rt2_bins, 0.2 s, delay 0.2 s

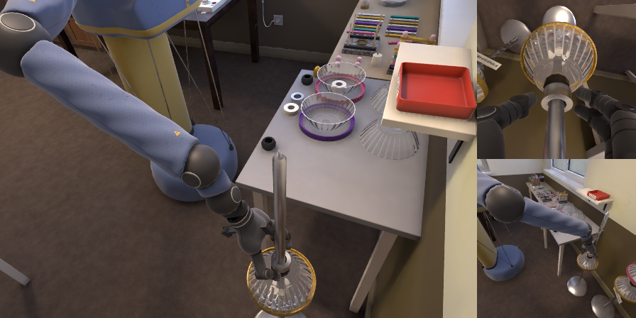R 913 -636 729, 44 11 -89, -24 97 0, 64, tips 0 -44 176, 15 42 178, -15 42 178. Base. Camera 1082 -972 1500, -42 56 -71, 85 51 -10

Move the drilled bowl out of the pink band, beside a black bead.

0 110 124 132 128 128 128 186 128 136 128 128 120 128 128 120 128 128 128 128
